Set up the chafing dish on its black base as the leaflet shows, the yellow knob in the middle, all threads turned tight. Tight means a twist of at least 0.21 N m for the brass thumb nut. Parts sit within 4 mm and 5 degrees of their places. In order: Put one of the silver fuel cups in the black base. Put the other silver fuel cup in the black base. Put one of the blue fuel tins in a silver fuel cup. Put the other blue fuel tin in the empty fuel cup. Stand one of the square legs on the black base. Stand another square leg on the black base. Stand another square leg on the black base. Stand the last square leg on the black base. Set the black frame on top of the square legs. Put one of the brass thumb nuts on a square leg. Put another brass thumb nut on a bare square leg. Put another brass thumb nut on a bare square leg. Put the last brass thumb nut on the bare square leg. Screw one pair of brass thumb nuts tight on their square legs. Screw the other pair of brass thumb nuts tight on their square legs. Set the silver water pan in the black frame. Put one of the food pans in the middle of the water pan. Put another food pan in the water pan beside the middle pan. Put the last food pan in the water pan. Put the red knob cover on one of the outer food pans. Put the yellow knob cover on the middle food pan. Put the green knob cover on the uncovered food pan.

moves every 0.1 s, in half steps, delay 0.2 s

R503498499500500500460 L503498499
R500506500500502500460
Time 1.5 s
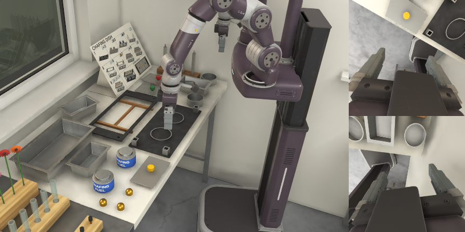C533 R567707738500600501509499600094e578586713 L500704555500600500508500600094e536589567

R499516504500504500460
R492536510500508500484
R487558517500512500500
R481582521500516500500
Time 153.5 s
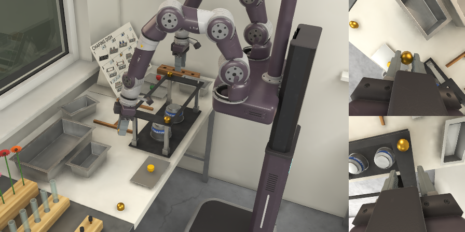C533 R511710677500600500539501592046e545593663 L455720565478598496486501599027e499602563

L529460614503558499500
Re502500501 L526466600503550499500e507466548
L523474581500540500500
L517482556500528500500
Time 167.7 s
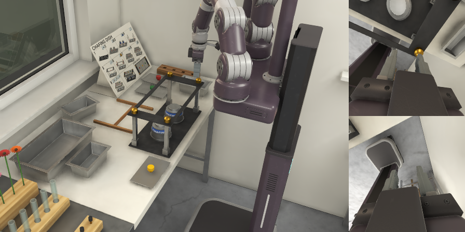C533 R587709695501600501550499586043e589585676 L530707656500600500504500600043e541597614

R430498460499392502500 L452502375498390499500
R430498460499392502500 L452508375498390499500
R430496460499390502500 L452510375498390499500
R430496460499390502500 L452512375497392501500
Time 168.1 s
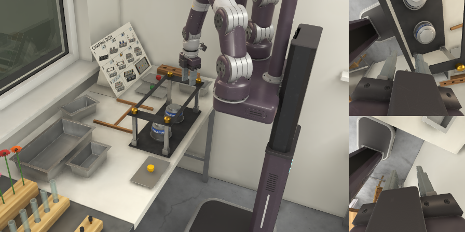C533 R572709687500600500475500597043e580584672 L519706631501600501433500574043e534588601

R430498460499392502500e477500481 L450514372497392501500e451492449
R430500460499392502500e459504472 L450516372497392501500
R427500461500392500500 L453518375497392501500
R427500461500390500500 L457518387497402501500
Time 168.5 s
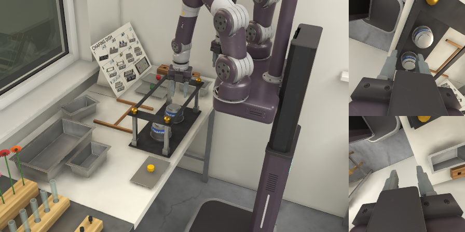C533 R556709679500600500410500543043e568584666 L507709603501600501400501497043e522585587

R429502462499392502500 L462516402497418501500
R431506463497394503500 L474512428497440501500
R436510465497402501500 L485508456499462502500
R452512473499426502500 L493502478499482502500
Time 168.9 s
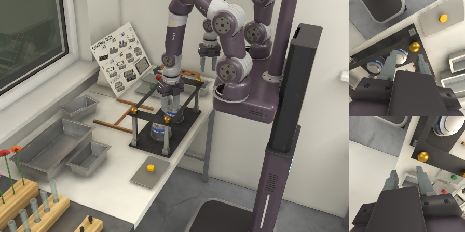C533 R541710671501600500405501468043e559586661 L499713583501600501419501442043e513587576

R472512485499454502500
R488508493499478502500
hold
R501500498499500502500
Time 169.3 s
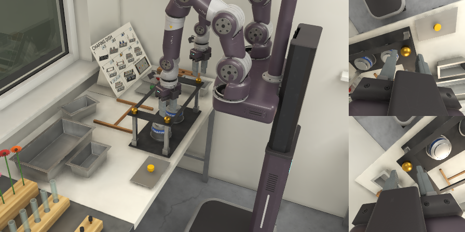C533 R534712668501600501424501435043e553589659 L498713581500600500424500435043e512587574

hold
hold
R504508501 L502510501
R506518502499502502500 L501520503
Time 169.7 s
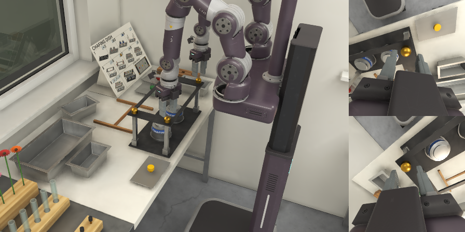C533 R533712667500600500424500435043e553589659 L498713581500600500424500435043e512587574

R504530501 L501532503
R502538501 L503538503
R502536501 L502534501500500500500
R502526501500508500478 L503526499500510500478e490526505
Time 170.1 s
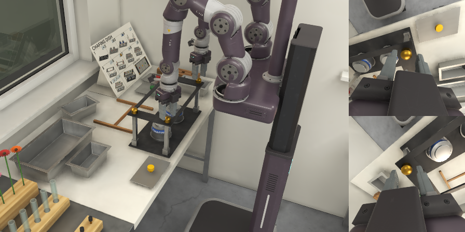C533 R534718668500600500424500435043e549593661 L498719581500600500424500436043e508593577

R503512499500550500500 L503512499500550500500e500514500
R505504498500596500500 L504504500500594500500e508508497
R503504499500620500500e482500508 L503502499500620500500e518506492
R503504499501626498493e482500508 L501502498500626500500e521506491
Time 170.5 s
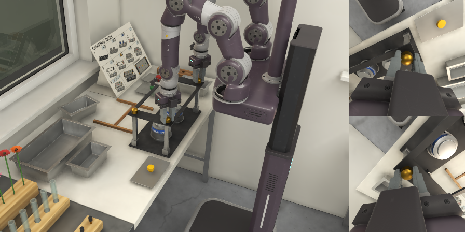C533 R534721668499600500411499454027e548596662 L498723581500600500411500455027e507596577

R503504499501626498504 L501502498501626498493e517506489
R503504499501626498500 L501502498501626498500
R503504499501626498500 L503502499501626498500e505504498
R503504499499628497500 L503502499500624500500
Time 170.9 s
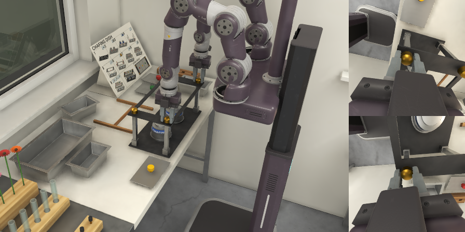C533 R534721668499600500413499550027e543595664 L498723581500600500414500551027e511597576

R503504499498626499500 L503502499500624500500
R503504499500626500500 L503502499500626500500e500504500
R501504498500626500500 L503502499498626499500
R501504498498626499500 L503502499498624499500e500504500
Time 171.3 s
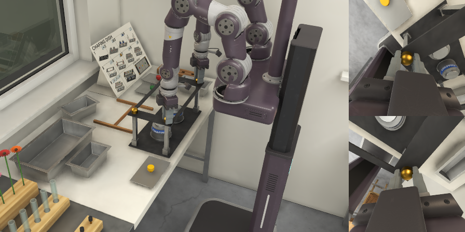C533 R534722668499600500485500599027e543595664 L498723581500600500486500599027e511597575

R500502500498626499500 L503502499498624499500e503504499
R500502500498628499500 L501502498500626500500
R500504500500628500500 L501502498500626500500e498504499
R501504498501626498500 L501502498498624499500
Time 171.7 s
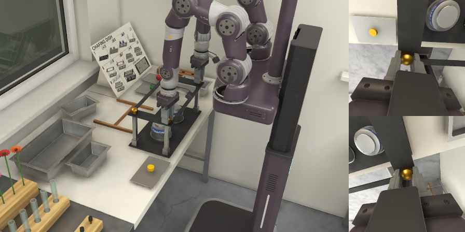C533 R534722668499600500559500581027e543595664 L498723581500600500560500580027e512597575

R501502498500626500500 L503502499498624499500
R500504500500626500500 L503502499500626500500
R500504500498626499500 L502502501500626500500
R500502500498626499500 L502502501500624500500
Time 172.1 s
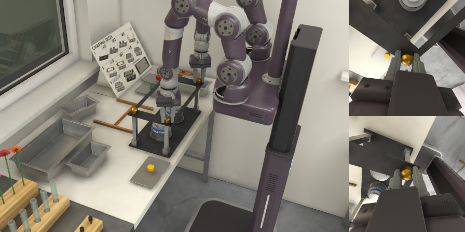C533 R534722668499600500600501493027e543595664 L498723581500600500600500491027e510597576

R502502501500626500500 L503502499500624500500
R502502501500628500500 L503502499500626500500
R503502499500626500500 L503502499500626500500
R503502499500618500500 L503502499500618500500e492502503
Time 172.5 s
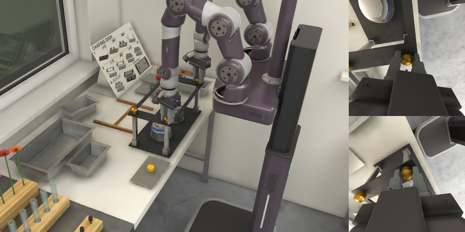C533 R534722668499600500557500418027e543595664 L498723581500600500556500417027e507596577

R503502499500576500500 L503502499500574500500
R500502500500532500500 L503502499498530499500e502502501
Le504502500
hold
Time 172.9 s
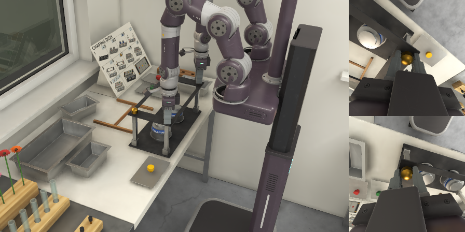C533 R534722668499600500504500400027e543595664 L498723581500600500503500400027e507596577

hold
hold
R502498501 L503498499500500500500
hold
hold
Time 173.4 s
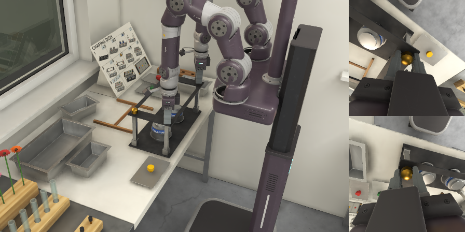C533 R534722668499600500504500400027e543595664 L498723581500600500502500400027e507596577

hold
R501500498500450500510 L503500499501448498510
R501502498500400500500 L503502499501398498500
R501502498500378500500 L500502500498376499500e504504500
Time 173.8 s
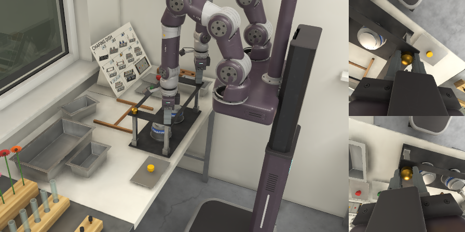C533 R534722668499600500504500400027e543595664 L498723581500600500502500400027e507596577

R503500499500376500500 L500500500500376500500
R505498498498376499500 L504498500500376500500
R503498499497376501500 L503498499500376500500
R500500500497376501500 L500500500500376500500
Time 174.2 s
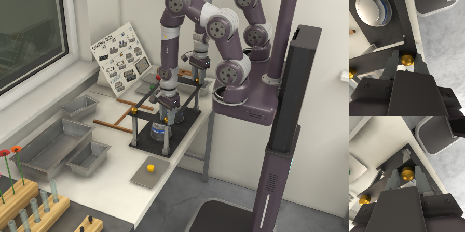C533 R534722668500600500573500432037e542596664 L498723581500600500573500431037e507597577

R502500501499376502500 L502500501500376500500
R503500499500376500500 L503498499501376498500
R503498499500376500500 L503498499501376498500
R503500497498376499500 L503498499500376500500
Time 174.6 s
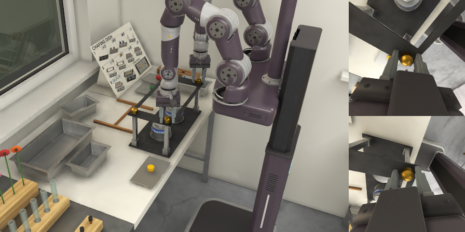C533 R534722668500600499599500515037e542596665 L498723581500600500599500514037e506597578

R503500499498376499500 L502500501500376500500
R502500501499378502500 L502498501500376500500
R502498501499378502500 L502498501500376500500
R504498500499376502500 L503498499500378500500
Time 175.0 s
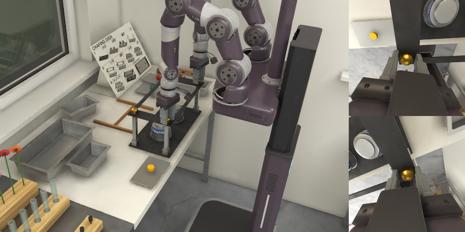C533 R534722668502600499539500592037e540596665 L498723581501600500540500592037e507596578

R503500497498376499500 L501500498501376498500
R503500499500376500500 L500500500501376498500
R503500499500376500500 L500500500500376500500
R500500500499376502500 L502498501500376500500
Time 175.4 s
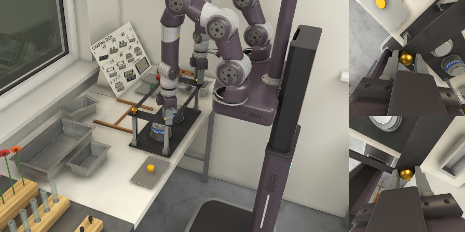C533 R534722668501600500463500593037e540595665 L499723581501600500464500593037e506596578

R503500499500378500500 L503498499500376500500
R503498499500378500500 L503498499500378500500
R503498499500376500500 L501498498500378500500
R500500500497376501500 L500498500500378500500
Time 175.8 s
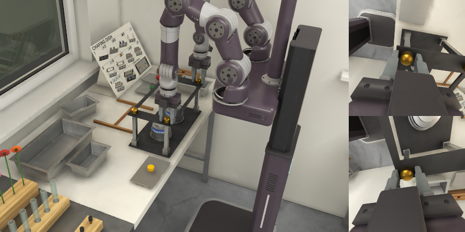C533 R534722668501600501405500530037e538595666 L499723581501600500405501530037e506596578

R500500500497392501484 L500500500500392500483
R502498501500474500500 L502500501500476500500
R503498499502566501500 L503498499499566502500
R503498499502616501500 L503498499499616502500
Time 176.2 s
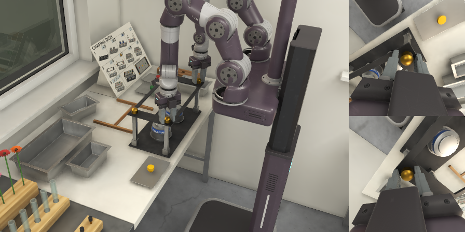C533 R534722668500600500417500444027e538595666 L498723581501600500417501444027e506596578

R503498499503626499493 L503498499502626501500
R503498499501626498504e496500500 L503498499500626500500
R503498499503624499500 L501498498500626500500
R503498499502624501500 L501498498499624502500
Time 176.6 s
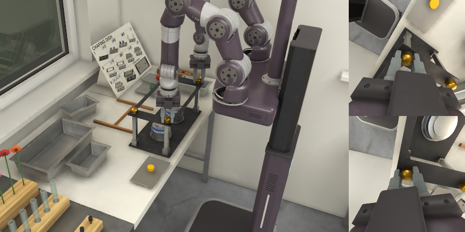C533 R534722668501600501402501519027e538595666 L499723581501600500402501520027e506597578

R503498497502624501500 L503498499501624503500
R503498497502624501500 L503498499502624501500
R503498499500626500500 L502498501500624500500
R501498498500624500500 L500498500500622500500
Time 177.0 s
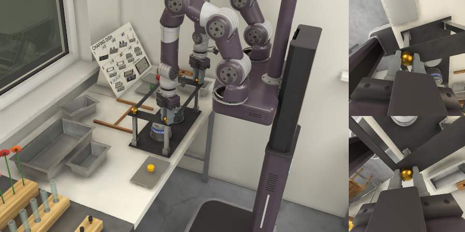C533 R534722668501600501454500589027e540596665 L499723581501600500455500589027e506597578

R503498499500624500500 L502498501502624501500
R503498499503624499500 L503498499502624501500
R502498501503624499500 L503498499502624501500
R502498501503622499500 L500498500500622500500
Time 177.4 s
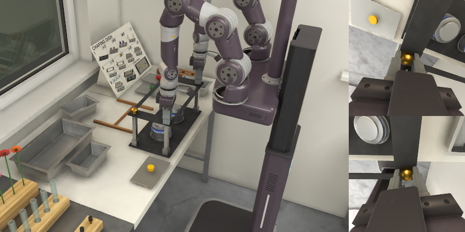C533 R534722668501600499541500591027e541596665 L499723581501600500542500591027e506597578

R502498501502624501500 L502498501500624500500
R503498499502624501500 L502498501500624500500
R503498499502624501500 L503498499500624500500
R503498499500624500500 L503498499500624500500
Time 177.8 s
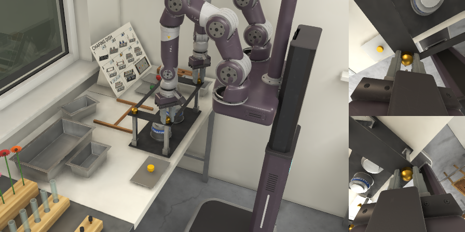C533 R534722668501600499593499536027e541596665 L498723581501600500594500535027e506597578

R502498501501624498500 L503498499500624500500
R502498501501624498500 L503498499500624500500
R503498499503624499500 L503498499500624500500
R503498499502624501500 L503498499500624500500
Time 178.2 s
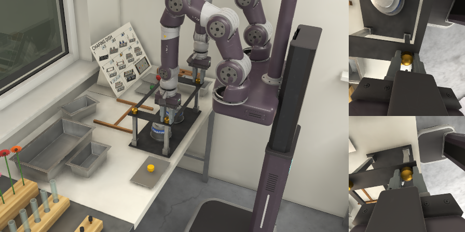C533 R534722668500600499580499440027e542596665 L498724581500600500579499439027e506597578

R503498499502614501500 L503498499500614500500
R502498501500574500500 L503498499500574500500
hold
R503498499500504500500 L503498499500504500500
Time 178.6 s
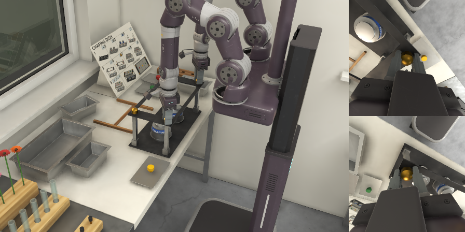C533 R534723668499600500509500400027e542596665 L498724581500600500508500400027e506597578

hold
hold
hold
hold
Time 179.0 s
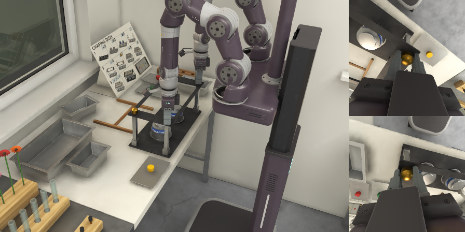C533 R534723668499600499503500400027e542596665 L498724582501600500502500400027e506597578

L504498500
hold
hold
hold
R503498497500450500510 L504498500502450501510
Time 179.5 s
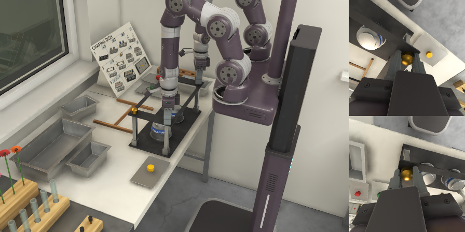C533 R534723668499600500503500400027e542596665 L498724582500600500503500400027e507597578

R503498497500400500500 L504498500502400501500
R505498498500376500500 L503498499501376498500
R503500499500376500500 L503498499501376498500
R500500500500376500500 L503500499501376498500
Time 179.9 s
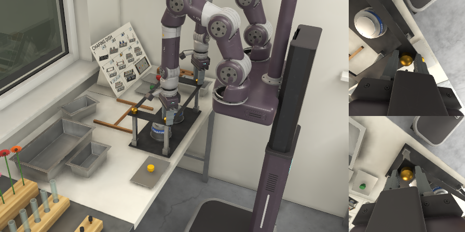C533 R534722668500600500547500412037e542596664 L499723582500600500546500411037e507597577

R502498501498376499500 L502500501500378500500
R504498500498376499500 L503500499500376500500e485500505
R503500499500376500500 L503498499500376500500
R503500499500376500500 L503498499500376500500
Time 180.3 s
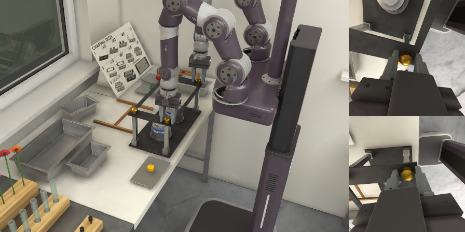C533 R534722668501600500600499493037e541596665 L499723582500600500600500492037e504596579

R503498497500376500500 L503500499501376498500
R503498499498378499500 L503498499503376499500
R503498499498378499500 L503498499502376501500
R503500499500376500500 L500498500500376500500
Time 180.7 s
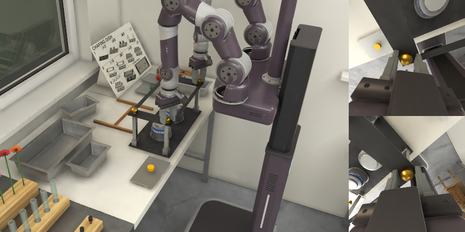C533 R534722668501600500568499573037e541596664 L499723581500600501569499573037e503596579

R503500499500376500500 L502500501501376498500
R502500501500376500500 L503500499501376498500
R502500501500378500500 L501498498500376500500
R503500499500376500500 L501498498500374500500
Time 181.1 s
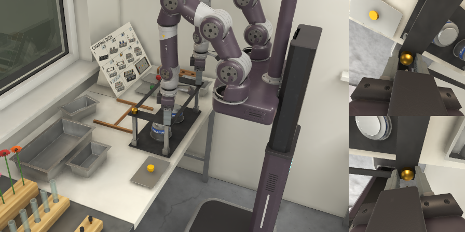C533 R534722668501600501485499599037e540596665 L499723582500600501487499599037e502596580

R503498499498376499500 L503498499500374500500
R503498499498376499500 L503498499500376500500
R503498499500376500500 L502498501502376501500
R503500499499376502500 L502500501502376501500
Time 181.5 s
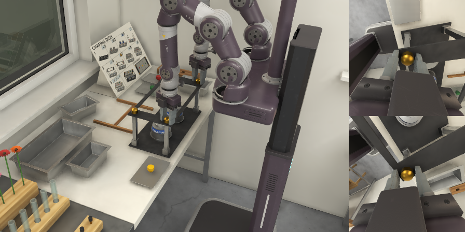C533 R534722668500600501413500550037e538595666 L499723581500600500414500551037e502596580

R501498498499376502500 L501498498500374500500
R501498498500376500500 L501498498500374500500
R500498500500392500483 L503498499500392500484
R502498501500476500500 L503500499500474500500
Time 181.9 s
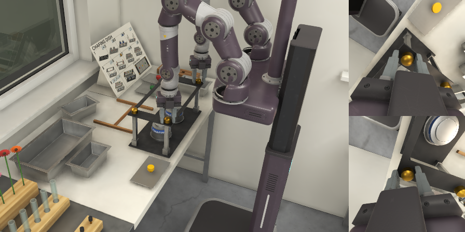C533 R534722668499600501403499474037e538596666 L499723581500600500403500475037e503596579

R503498499500566500500 L503498499500566500500
R503498499502614501500 L503498499500616500500
R503498499502626501500e496500499 L502498501500626500500
R503498499500626500500 L502498501500626500493
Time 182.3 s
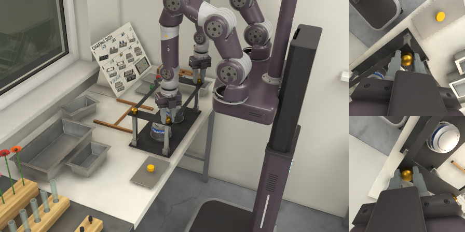C533 R534722668500600501401500485027e538596666 L499723581500600500401500486027e505596579

R503500499500624500500 L503498499499624502500
R503498499502624501500 L503498499501624503500
R503498499502624501500 L503498499499624502500
R502500501500624500500 L502500501500624500500e493500502
